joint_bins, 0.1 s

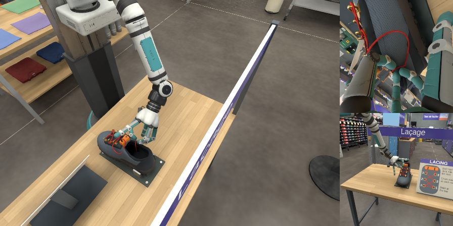R joints 7 70 80 -82 52 51, 670 -276 133, 12 -80 -59, 99 15 -1, 14, tips 0 -15 132, 111 -36 131, 9 12 133, -8 12 132, -113 -37 129. Torso joints 859. Base. Camera 1028 -482 849, -39 46 -80, 76 65 0

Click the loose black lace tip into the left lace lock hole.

128 128 128 128 128 128 22 128 129 128 128 128 128 128 127 128 128 128 128 128 128 128 128 128 128 128
